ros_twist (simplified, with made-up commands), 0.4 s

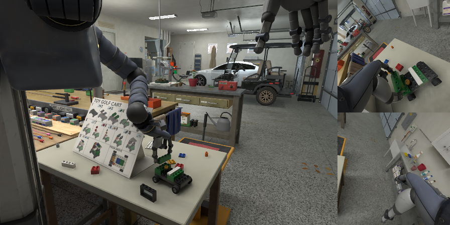R 442 -316 485, 0 0 -100, 100 0 0, 96, tips 15 -12 123, 21 106 124, 4 106 125, -13 107 122, -28 104 102. L 348 65 95, 1 0 -100, -91 -41 0, 38, tips 15 -10 125, 16 -82 125, 6 -45 63, -10 -43 56, -22 -41 51. Base. Camera 83 -595 458, 39 89 -25, 92 -40 1

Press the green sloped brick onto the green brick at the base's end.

right_twist: {linear: {x: 0.000, y: 0.000, z: 0.000}, angular: {x: 0.00, y: 0.00, z: 0.00}}
right_gripper: {position: 0.096}
right_thumb: {thumb_x: 0.000, thumb_y: 0.000, thumb_z: 0.000}
right_index: {index_x: 0.000, index_y: 0.000, index_z: 0.000}
right_middle: {middle_x: 0.000, middle_y: 0.000, middle_z: 0.000}
right_ring: {ring_x: 0.000, ring_y: 0.000, ring_z: 0.000}
right_little: {little_x: 0.000, little_y: 0.000, little_z: 0.000}
left_twist: {linear: {x: 0.001, y: 0.001, z: -0.019}, angular: {x: -0.02, y: 0.00, z: 0.00}}
left_gripper: {position: 0.023}
left_thumb: {thumb_x: 0.000, thumb_y: 0.000, thumb_z: 0.000}
left_index: {index_x: 0.000, index_y: 0.000, index_z: 0.000}
left_middle: {middle_x: 0.000, middle_y: 0.000, middle_z: 0.000}
left_ring: {ring_x: 0.000, ring_y: 0.000, ring_z: 0.000}
left_little: {little_x: 0.000, little_y: 0.000, little_z: 0.000}
cmd_vel: {linear: {x: 0.000, y: 0.000}, angular: {z: 0.000}}
